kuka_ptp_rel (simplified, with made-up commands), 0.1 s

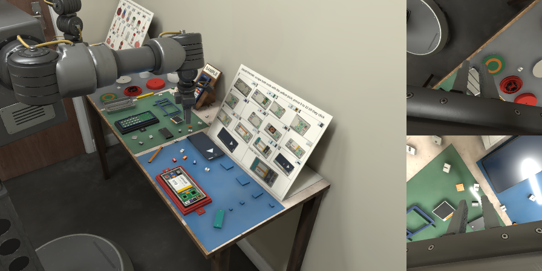R joints 85 9 -109 67 -70 3 0, 588 -125 62, -1 0 -100, -51 -86 1, 25. L joints 101 52 -115 129 -73 -5 100, 400 330 151, 0 0 -100, 91 42 0, 18. Torso joints 786. Base. Camera -125 -968 797, 55 58 -60, 73 -69 0

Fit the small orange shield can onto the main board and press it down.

R: PTP_REL {A1 -0.93, A2 -1.10, A3 -0.67, A4 -2.55, A5 0.73, A6 0.32, A7 -0.97}
L: PTP_REL {A1 0.03, A2 -0.12, A3 0.02, A4 0.08, A5 -0.04, A6 0.00, A7 0.19}
